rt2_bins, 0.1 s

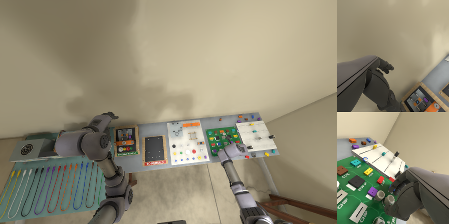R 292 -524 41, 4 -10 -99, 2 -100 10, 31, tips 15 23 124, 22 69 125, 5 69 125, -11 40 63, -27 38 57. L 427 265 373, 7 6 -100, -99 15 -5, 96, tips 15 12 123, 26 -105 124, 5 -106 125, -16 -106 122, -40 -102 103. Base. Head -6 64. Camera 221 -6 930, 43 -4 -90, -10 -100 0

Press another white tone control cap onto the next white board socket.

0 128 128 128 128 128 128 171 128 128 128 128 128 128 128 128 128 128 128 128 128 128 128 128 128 128 128 128 128 0 128 128 128 128 128 128 128 128 128 128 128 128 128 128 128 128 128 128 128 128
